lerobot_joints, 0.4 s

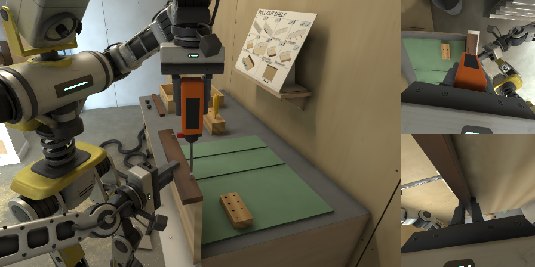R joints 68 54 -97 114 28 22 127, 407 -13 1055, 22 98 0, 0 0 -100, 14. L joints 120 -2 -93 55 117 -104 1, 465 -35 1238, 0 0 -100, -85 -52 0, 42. Torso joints 468. Base. Camera 665 -452 1431, -35 81 -48, 91 40 2
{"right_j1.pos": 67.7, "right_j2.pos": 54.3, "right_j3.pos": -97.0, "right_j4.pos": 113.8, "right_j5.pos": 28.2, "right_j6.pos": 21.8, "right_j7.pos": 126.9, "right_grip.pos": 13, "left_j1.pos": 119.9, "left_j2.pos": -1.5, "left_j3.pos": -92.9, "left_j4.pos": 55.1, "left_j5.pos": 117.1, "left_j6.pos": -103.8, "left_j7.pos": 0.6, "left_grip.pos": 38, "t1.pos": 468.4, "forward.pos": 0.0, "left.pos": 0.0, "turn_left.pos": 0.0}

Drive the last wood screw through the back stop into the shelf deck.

{"right_j1.pos": 68.0, "right_j2.pos": 54.2, "right_j3.pos": -97.4, "right_j4.pos": 113.6, "right_j5.pos": 28.1, "right_j6.pos": 21.7, "right_j7.pos": 127.3, "right_grip.pos": 0, "left_j1.pos": 119.1, "left_j2.pos": -1.1, "left_j3.pos": -93.1, "left_j4.pos": 56.2, "left_j5.pos": 116.7, "left_j6.pos": -103.0, "left_j7.pos": 1.1, "left_grip.pos": 29, "t1.pos": 468.0, "forward.pos": 0.0, "left.pos": 0.1, "turn_left.pos": 0.0}
